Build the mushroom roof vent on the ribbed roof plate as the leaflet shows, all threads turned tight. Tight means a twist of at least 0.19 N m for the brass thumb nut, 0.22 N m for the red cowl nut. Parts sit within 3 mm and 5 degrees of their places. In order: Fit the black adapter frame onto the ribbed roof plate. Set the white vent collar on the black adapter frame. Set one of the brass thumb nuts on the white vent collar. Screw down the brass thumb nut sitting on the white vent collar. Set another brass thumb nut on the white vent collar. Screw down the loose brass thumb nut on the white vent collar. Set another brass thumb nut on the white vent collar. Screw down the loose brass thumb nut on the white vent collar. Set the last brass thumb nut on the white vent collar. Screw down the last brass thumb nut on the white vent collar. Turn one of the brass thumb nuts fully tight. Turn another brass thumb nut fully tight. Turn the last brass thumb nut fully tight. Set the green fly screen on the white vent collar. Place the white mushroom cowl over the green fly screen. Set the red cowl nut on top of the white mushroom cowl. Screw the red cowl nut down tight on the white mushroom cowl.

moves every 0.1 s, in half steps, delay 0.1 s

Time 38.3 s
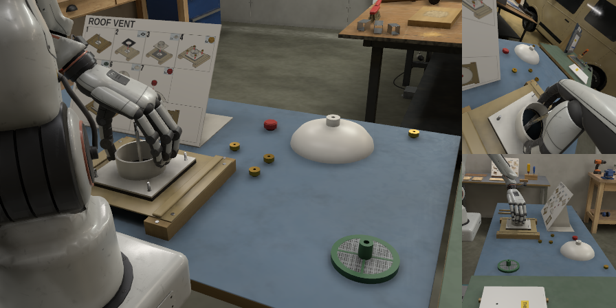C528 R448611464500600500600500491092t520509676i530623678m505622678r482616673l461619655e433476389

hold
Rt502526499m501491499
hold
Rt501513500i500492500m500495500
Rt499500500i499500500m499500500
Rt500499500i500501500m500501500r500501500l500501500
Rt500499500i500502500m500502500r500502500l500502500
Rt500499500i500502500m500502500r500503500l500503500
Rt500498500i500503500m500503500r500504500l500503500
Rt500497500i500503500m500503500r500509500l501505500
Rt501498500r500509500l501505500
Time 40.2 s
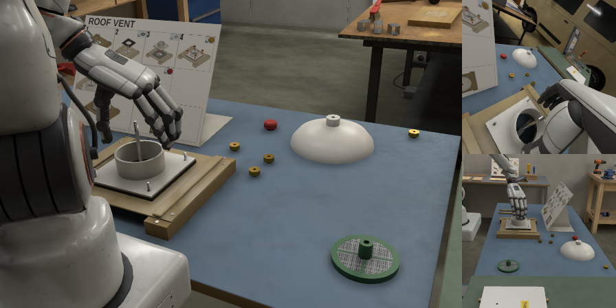C528 R449599464499600500600501491108t521502676i530631678m505631678r482632673l461634652e436474381

R539454509
R535472508
R526484503
hold
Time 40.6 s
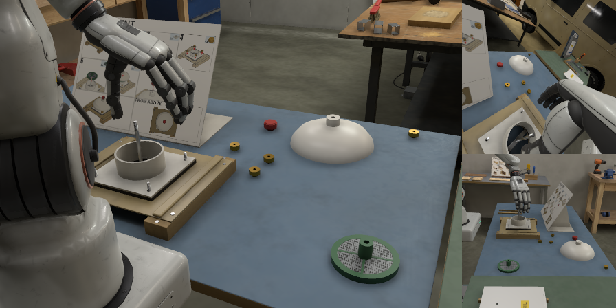C528 R456589466499600500600501491108t521502676i530631678m505631678r482632673l461634652e438473376

hold
hold
Ri500501500m500499500
Rt500496501i498506501m500483498r500490499l500498501
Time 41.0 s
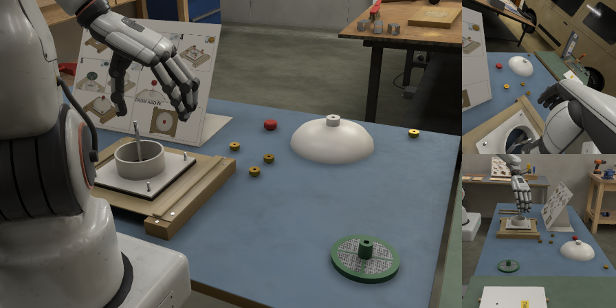C528 R457588466499600500600501491108t521502676i530631678m505631678r482632673l461634652e439473376

Rt500490500i495510500m501454477r501454486l503472505
Rt500486499i493510500m503437445r502430453l508435489
Rt500487498i494510498m503456439r503442430l510425452
Ri496507498m502480460r502474444l504457433
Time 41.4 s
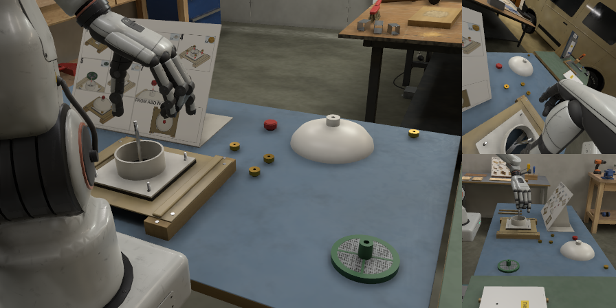C528 R457588466500600500600500491098t521492676i525642678m506581651r483582655l465599656e439473376

Ri499503499r501496471l500490451
Ri500503499m500498492r501500491l500502481
Rr500501495
Rl501500497
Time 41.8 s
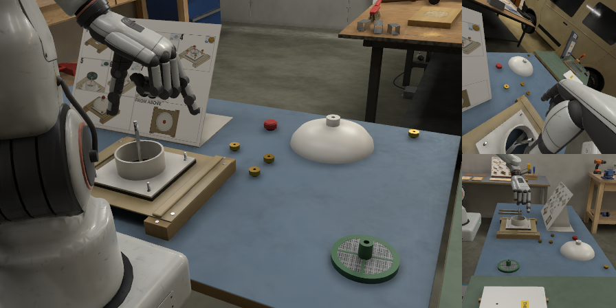C528 R457588466500600500600500491100t521484675i522648676m508561610r486556597l469555590e438473376

R520498504500498500500t500511502i499495502l500501495
R551498512500496500500t500516502i499489502r500500499
R580498519500492500500t500515501i500490501
R597498524500490500500t500510500i500490500
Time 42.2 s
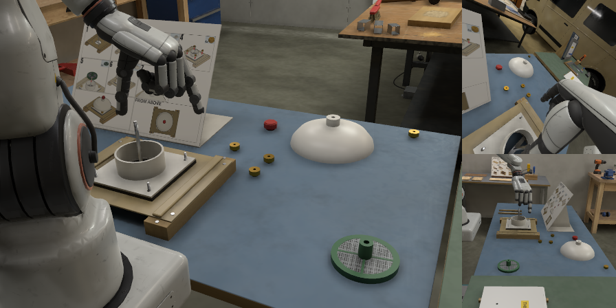C528 R464588468499600500600501493082t521497677i521639678m508562606r486557594l469555585e440473377

R605498526500490500500t500510500i500489500l501500500
R607500526502490499500t500511500i500488500
R609498527503490497500t500511500i500488500
R606498524503490497500t500510500i500489500
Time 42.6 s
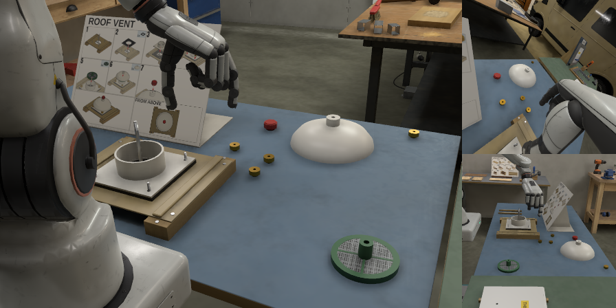C528 R483588474498600499600502500065t521508677i521627678m508562606r486557594l470556585e443473379

R607498524501488498500t500509500i500488500
R607498524501490498500t500509500i500488500
R609498527503490497500t500509500i500489500
R605498526503490497500t500507500i500495500
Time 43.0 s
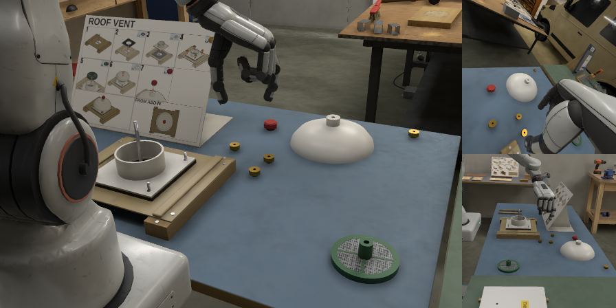C528 R506588480498600499600502508045t521520677i521612678m508562606r486557594l470556585e448475385

R605498526503490497500t500502500i500497500
R607498526503490497500i500498500
R607498526503490497500t501505499i501491499m500500498r500500499l500500499
R605498526503490497500t500502500i500499500m500501500r500500501l501500500
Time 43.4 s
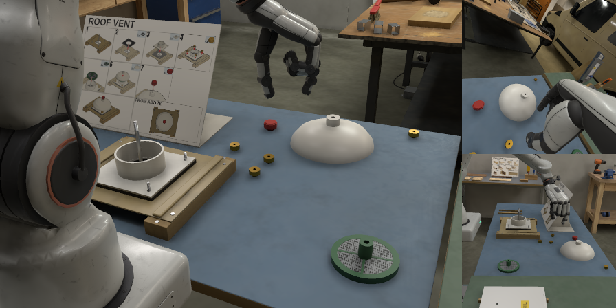C528 R529588486498600499599502516037t521526677i521606678m508561606r486557594l470556585e457479393

R605502526503490497500t500501500r500500501
R605508526503490497500r500500501
R601518525502490499500
R601528525503488497500
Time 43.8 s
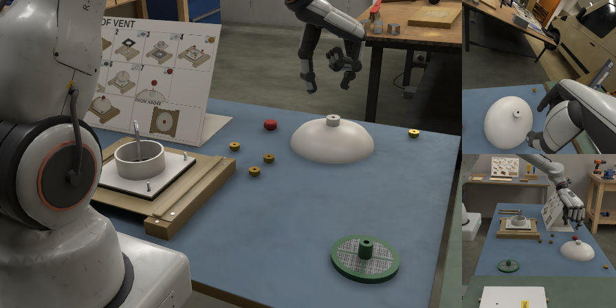C528 R551589493499600499597502524035t521528677i522605678m508562605r486557594l470555585e468486401

R601538525503488497500
R597540525503490497500
R597542525503490497500
R595544525503490497500
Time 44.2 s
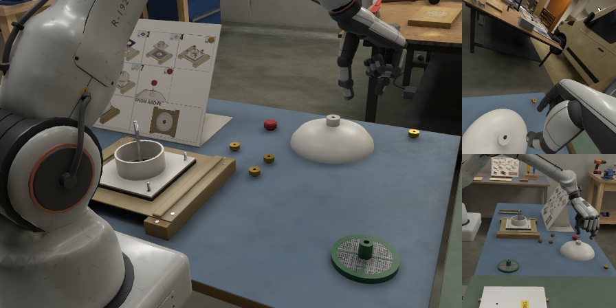C528 R573596499499600499595502532035t521528677i522606678m508562605r486557594l470555585e481497409

R595544523503490497500
R595544523502490499500
R589544523502490499500
R579546521503492497500
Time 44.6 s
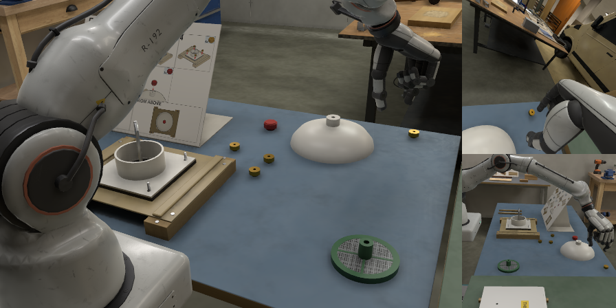C528 R593606504498600499592502539035t521528677i522606678m508562605r486557594l470555585e495516416

R558544516503494497500
R531540509503496497500
R509526505
hold
